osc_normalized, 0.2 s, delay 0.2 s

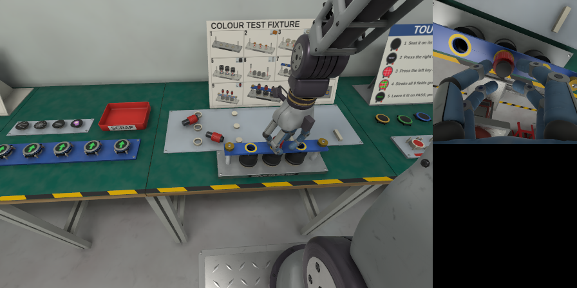R 632 -24 120, 0 0 -100, 34 -94 0, 34, tips 19 -25 146, 18 25 146, -18 20 145, -18 -19 145. Base. Head -4 51. Camera 297 185 546, 63 -4 -78, -7 -100 0

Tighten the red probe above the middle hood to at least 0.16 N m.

[0.041, -0.021, 0.000, 0.001, 0.000, 0.697, 0.47, 0.000, 0.000, 0.000, 0.000, 0.000, 0.000, 0.000, 0.000, 0.000, 0.000, -0.007, 0.005, 0.000, 0.000, 0.000, 0.000, 0.000]
